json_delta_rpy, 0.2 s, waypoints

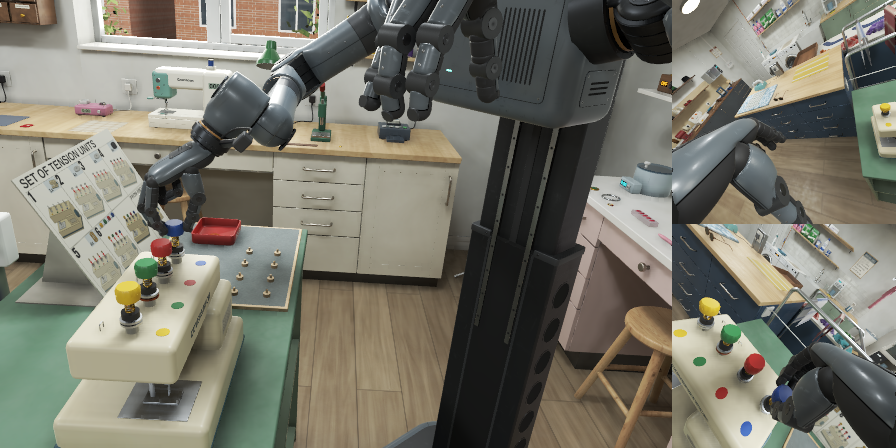R 577 -223 255, 1 0 -100, 93 -37 0, 22, tips 17 29 123, 25 66 124, 6 68 124, -14 43 56. L 549 258 542, 0 0 -100, -100 0 0, 96, tips 17 13 122, 29 -106 123, 6 -107 125, -18 -107 121. Camera 858 515 597, -59 -70 -40, -78 62 6

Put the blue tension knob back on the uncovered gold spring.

{"right": {"position": {"x": -0.5, "y": -0.5, "z": -1.2}, "rotation": {"roll": 0.0, "pitch": 0.0, "yaw": -2.8}, "grip": 0.07, "thumb": {"thumb_x": 1.3, "thumb_y": 14.2, "thumb_z": -3.9}, "index": {"index_x": 0.1, "index_y": -4.4, "index_z": -1.3}, "middle": {"middle_x": 0.0, "middle_y": -9.6, "middle_z": -2.8}, "ring": {"ring_x": 0.1, "ring_y": 0.0, "ring_z": -0.1}}, "left": {"position": {"x": 0.5, "y": -0.3, "z": 0.4}, "rotation": {"roll": 0.0, "pitch": 0.0, "yaw": -0.2}}}
